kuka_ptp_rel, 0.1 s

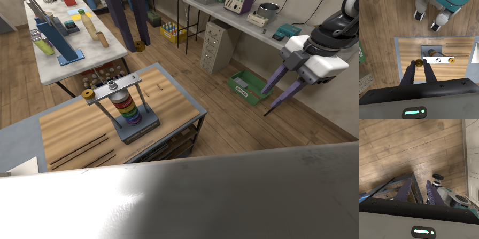R joints 118 74 -109 117 -80 94 -53, 378 -350 161, 0 0 -100, -100 -8 0, 50. L joints 142 14 -117 84 -39 89 94, 422 56 343, 0 0 -100, -61 79 0, 27. Torso joints 372. Base. Head -6 60. Camera 136 -7 484, 49 -5 -87, -10 -99 0

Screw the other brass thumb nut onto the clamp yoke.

R: PTP_REL {A1 0.03, A2 0.05, A3 0.02, A4 0.00, A5 0.02, A6 0.04, A7 -0.04}
L: PTP_REL {A1 1.42, A2 1.11, A3 -2.23, A4 1.65, A5 0.60, A6 -1.08, A7 4.11}
L: GRIP(20.8)
